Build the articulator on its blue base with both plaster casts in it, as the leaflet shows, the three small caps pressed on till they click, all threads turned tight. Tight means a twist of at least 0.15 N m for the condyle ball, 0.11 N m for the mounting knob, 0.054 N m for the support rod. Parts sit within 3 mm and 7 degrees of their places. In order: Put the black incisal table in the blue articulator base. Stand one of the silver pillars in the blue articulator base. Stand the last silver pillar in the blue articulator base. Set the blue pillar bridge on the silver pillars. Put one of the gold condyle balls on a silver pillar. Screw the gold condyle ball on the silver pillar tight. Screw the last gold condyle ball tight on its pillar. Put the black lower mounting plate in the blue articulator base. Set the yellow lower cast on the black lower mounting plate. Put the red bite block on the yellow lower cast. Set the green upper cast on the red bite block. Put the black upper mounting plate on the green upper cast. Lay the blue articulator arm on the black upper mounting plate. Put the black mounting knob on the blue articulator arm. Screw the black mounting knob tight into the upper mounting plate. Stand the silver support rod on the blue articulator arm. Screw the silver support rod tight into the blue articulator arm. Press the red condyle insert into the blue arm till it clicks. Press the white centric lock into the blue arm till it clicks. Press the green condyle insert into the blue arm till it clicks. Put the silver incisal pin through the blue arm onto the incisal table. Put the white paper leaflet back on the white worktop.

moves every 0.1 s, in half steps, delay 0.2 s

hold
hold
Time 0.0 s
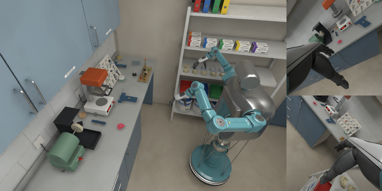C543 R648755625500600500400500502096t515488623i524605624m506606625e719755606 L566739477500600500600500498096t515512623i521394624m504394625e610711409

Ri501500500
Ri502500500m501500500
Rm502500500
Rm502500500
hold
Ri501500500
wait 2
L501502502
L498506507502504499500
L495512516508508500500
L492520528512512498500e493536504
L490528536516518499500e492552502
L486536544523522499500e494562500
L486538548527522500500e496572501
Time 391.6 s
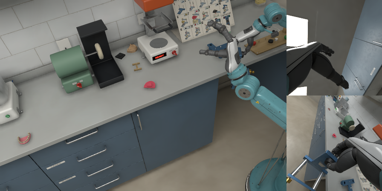C545 R596694500496600501401496514022t515527624i524564625m506564625e686679507 L541625435419478555476597504096t515512623i521394624m504394625e625687368

hold
B501501501
B503503502
Rt502519494 B504504503
B504505504
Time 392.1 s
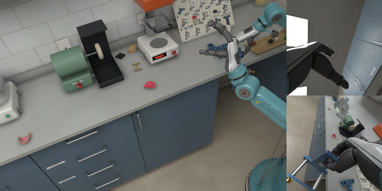C545 R595694500496600501401496514022t515527624i524564625m506564625e685679506 L541625434419477555476597504096t515512623i521394624m504394625e624687368

B505505505
Rt502520494 B506506505
B507506506
B507507506
Rt501520494 B507507506
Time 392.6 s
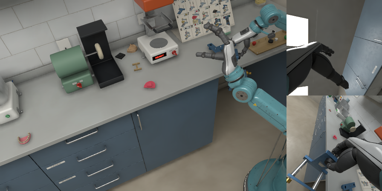C545 R590694497496600500401496512022t515527624i524564625m506564625e679679505 L537625431418477553476597504096t515512623i521394624m504394625e621687366

B506507506
B506507506
B506506505
Rt502519494 B506506505
B505505505
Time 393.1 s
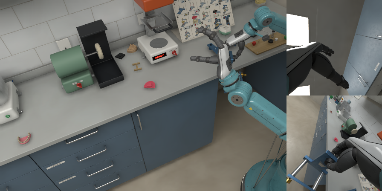C545 R583694493496600500401496510022t515527624i524564625m506564625e672679504 L531625426417477551476597503096t515512623i521394624m504394625e617687363

B504504504
Rt502520494 B503503502
B502502501
hold
B501500501
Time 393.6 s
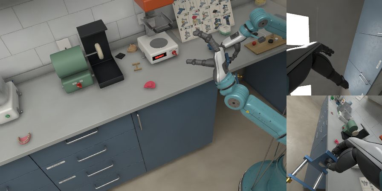C545 R578694491496600500400496509022t515527624i524564625m506564625e668679503 L528625423416478550476597503096t515512623i521394624m504394625e615687361

B501501502
B502503502
B504504503
B505505504
B505505505
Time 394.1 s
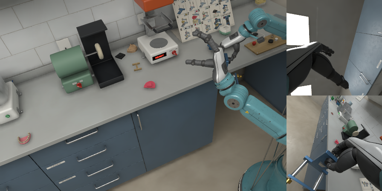C545 R577694490496600500400496508022t515527624i524564625m506564625e666679503 L527625422416477550475597502096t515512623i521394624m504394625e614687361

Rt501519494 B506506505
B507507505
B507507506
Rt502520494 B507507506
B506507506
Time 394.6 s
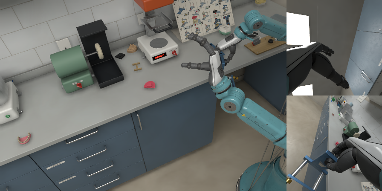C545 R571694487496600500400496506022t515527624i524564625m506564625e659679501 L522625418415478548475597502096t515512623i521394624m504394625e610687358

B506507506
B506506506
B506505505
B505505504
B504504503
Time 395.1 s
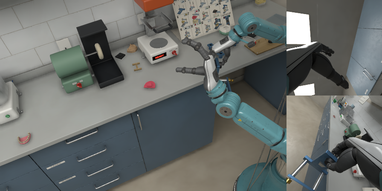C545 R564694483496600500400496504022t515527624i524564625m506564625e653679500 L517625413414478546475597501096t515512623i521394624m504394625e607687355

B503503502
Rt501519494 B502502502
hold
hold
B501501501
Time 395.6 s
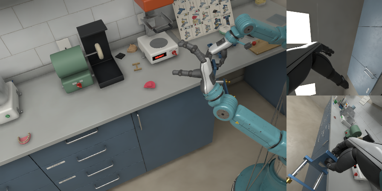C545 R561694481496600500400496503022t515527624i524564625m506564625e650679499 L514625410414478545475597501096t515512623i521394624m504394625e605687354

Rt502520494 B503503502
B504504503
B505505504
B505506505
B506506506
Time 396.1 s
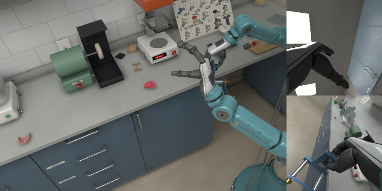C545 R559694480496600500400496502022t515527624i524564625m506564625e647679498 L513625409413478544475597501096t515512623i521394624m504394625e604687353

B507506506
B507507506
B507507506
Rt501519494 B506507506
B506507506
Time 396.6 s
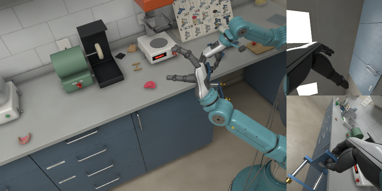C545 R552694476496600500400496500022t515527624i524564625m506564625e640679496 L508625404412478542475597500096t515512623i521394624m504394625e600687350

B506506505
B506505505
Rt502520494 B505505504
B504504503
B502503502
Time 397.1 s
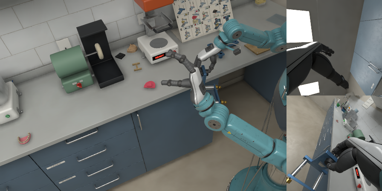C545 R547694472496600500400496498022t515527624i524564625m506564625e634679494 L504625399411478540475597500096t515512623i521394624m504394625e597687347

B501502502
hold
B501500501
B502501501
Rt501519494 B503503502
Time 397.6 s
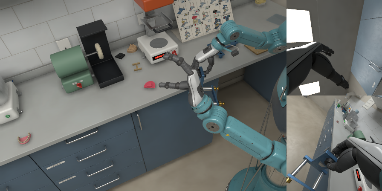C545 R545694471496600500400496497022t515527624i524564625m506564625e632679493 L502625397411478540475597500096t515512623i521394624m504394625e596687346

B504504503
B505505504
Rt502520494 B506506505
B506507506
B506507506
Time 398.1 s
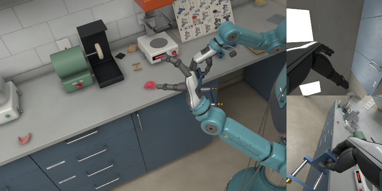C545 R542694469496600500400496496022t515527624i524564625m506564625e628679492 L500625394411478539475597499096t515512623i521394624m504394625e594687344

B507507506
B507507506
B507507506
B506506506
B506506505
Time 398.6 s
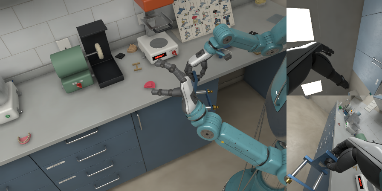C545 R535694464496600500400496493022t515527624i524564625m506564625e621679489 L495625389410478537475597499096t515512623i521394624m504394625e591687341

B505505504
Rt501519494 B504504504
B504504504
hold
B501501501
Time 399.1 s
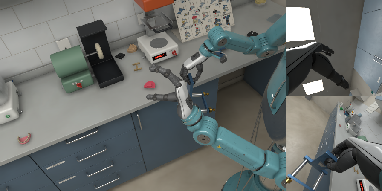C545 R530694460496600500400496491022t515527624i524564625m506564625e616679487 L492625384409478535475597498096t515512623i521394624m504394625e588687338

Rt502520494 B501501501
hold
B502502501
B503503503
B504504504
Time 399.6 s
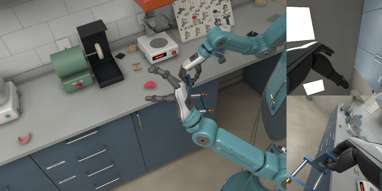C545 R529694459496600500400496491022t515527624i524564625m506564625e615679487 L491625383409478535475597498096t515512623i521394624m504394625e588687338

B505505504
B506506505
B506507506
B507507506
B507507506
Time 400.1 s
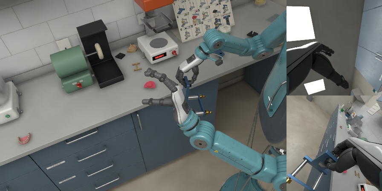C545 R525694456496600500401496489022t515527624i524564625m506564625e610679484 L488625379408478533475597498096t515512623i521394624m504394625e585687335

B507507506
B507507506
B506506505
B505506505
B505505505
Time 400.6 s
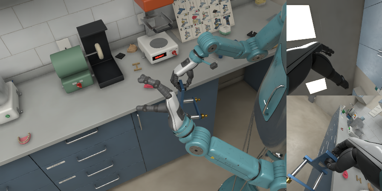C545 R518694451496600499401496487022t515527624i524564625m506564625e603679481 L483625373408478531476597497096t515512623i521394624m504394625e582687331

B505504504
B503503503
Rt501519494 B502503502
hold
hold
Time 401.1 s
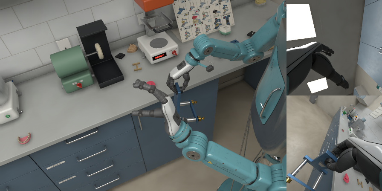C545 R514694447496600499401496485022t515527624i524564625m506564625e599679479 L481625369407478529476597497096t515512623i521394624m504394625e580687329

Rm500491496 B501501501
Rt502520494 B503502502
B504503503
B504505504
Ri499491498 B505506504
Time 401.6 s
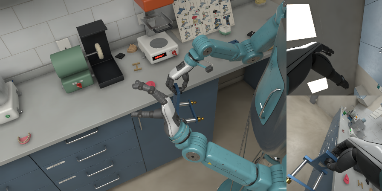C545 R513694446496600499401496485022t515527624i524564625m507564625e597679479 L480625368407477529476597497096t515512623i521394624m504394625e579687329

B506506505
B506506506
Rt501519495m499492497 B507507506
Rt501518495i499492497 B507507506
Rt501517495i499493497m499493497 B507507506
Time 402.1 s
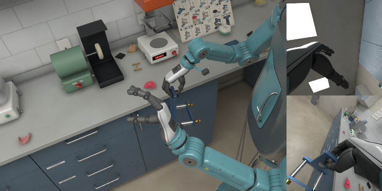C545 R508694442496600499402496483022t516527625i524564625m507564625e591679476 L477625363406478527476597496096t515512623i521394624m504394625e576687325

Rt501516495i499494498 B506507506
Rm499494497 B506506505
Rt502518495i499493498m499493497 B506505505
Rt502519495i499492498m500492497 B505505505
Rt502520494i499491498 B504504504
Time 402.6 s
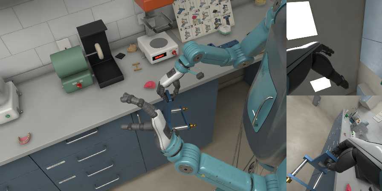C545 R503694437496600499402496481022t515527625i524564625m506564625e585679473 L473625357406478525476597496096t515512623i521394624m504394625e574687322

B503503502
Rt501519494i499491497m499492497 B502502501
Rt501517495i499492497
Rt501516495m499493497 B501501501
Ri499493498 B502502502
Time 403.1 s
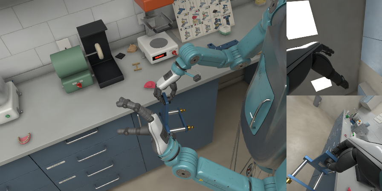C545 R500694434496600499402496480022t515527625i524564625m507564625e583679471 L471625354406478524476597496096t515512623i521394624m504394625e572687320

Rt502517495 B503503503
Rt502519495i499492498m499492497 B504504503
B505505504
B506506505
Rt501517495m500493497 B506507506
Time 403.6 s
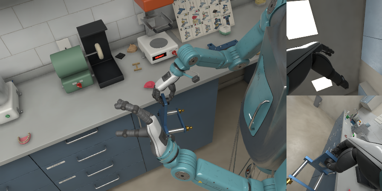C545 R498694432496600499402496479022t516527625i524564625m506564625e580679469 L469625352405478523476597495096t515512623i521394624m504394625e571687318

Rt501516495i499492498 B506507506
Rt501515496i499493498 B507507506
Rm499494498 B507506506
Rt501515496 B506506505
Rt501514496i499494498 B505505504
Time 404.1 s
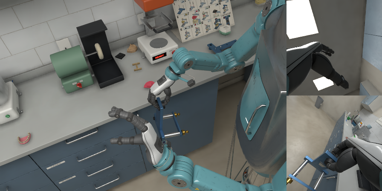C545 R493694426496600499403496477022t515527625i524564625m507564625e573679466 L466625346405478521476597495096t515512623i521394624m504394625e568687315

B504504504
B503503503
Rt501515496i499493498
Rt501516495 B501501501
Rm500493497
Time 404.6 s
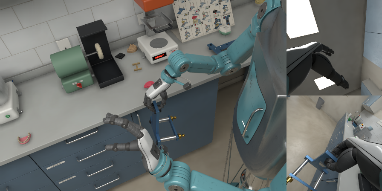C545 R489694423496600499403496475022t515527625i523564625m506564625e570679464 L464625342405478520476597494096t515512623i521394624m504394625e567687312

Ri500492498
Rt501517495
hold
hold
R500500500
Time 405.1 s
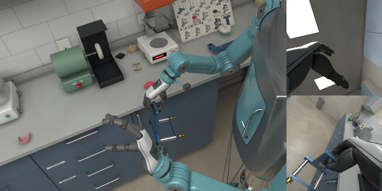C545 R489694423496600499403496475022t515527625i524564625m507564625e570679464 L464625342405478520476597494096t515512623i521394624m504394625e567687312

hold
Rt501516496
hold
hold
R504494506
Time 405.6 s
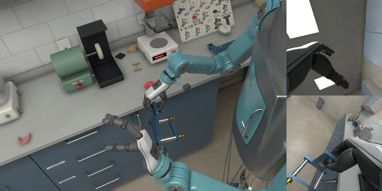C545 R489695423496600499403496475022t515527625i524564625m507564625e570679464 L464625342405478520476597494096t515512623i521394624m504394625e567687312

R505492515t501515496i499493498m499494497
R506492525t501514496
R508494532i499494498
R512494544t501515496m500494498
R515492554t502516496i499493498
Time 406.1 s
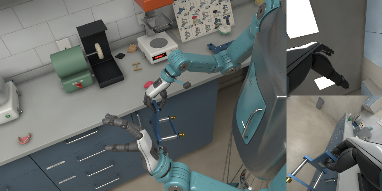C545 R490695427496600499403496475022t515527625i524564625m506564625e572679467 L464625342405478520476597494096t515512623i521394624m504394625e567687312

R516492565500502500500t502517495
R517492574m499493497
R519494579t501516495
R520492583
R521492586t501515496
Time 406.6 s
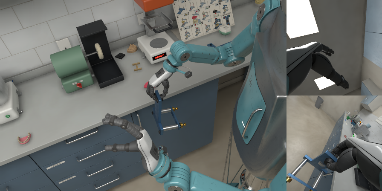C545 R493694444496600499403495476022t516527625i524564625m506565625e581675478 L464625342405478520476597494096t515512623i521394624m504394625e567687312

R521492586501502498500
R522492584t501516495i499492497
R520492583
R519492585t501517495e532476528
R519492585t502519494i499491497m500492497
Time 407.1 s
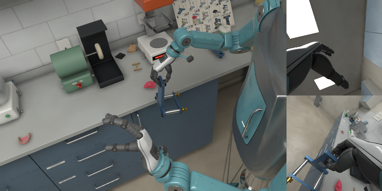C545 R498694467496600499403496477022t516527625i524564625m506564625e591668490 L464625342405478520476597494096t515512623i521394624m504394625e567687312

R522492584500502500500t502521493i499490497m500491496
R522492584
R521492586
R521492586i498490497
R522492582
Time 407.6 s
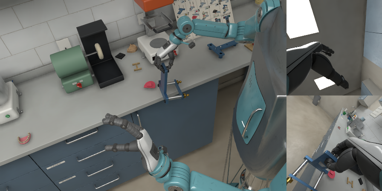C545 R503693490496600498403496477022t516527624i524564625m507564625e598662496 L464625342405478520476597494096t515512623i521394624m504394625e567687312

R525494581501502498500
R532496577
R538496573
R549500566
R557502560502502501500
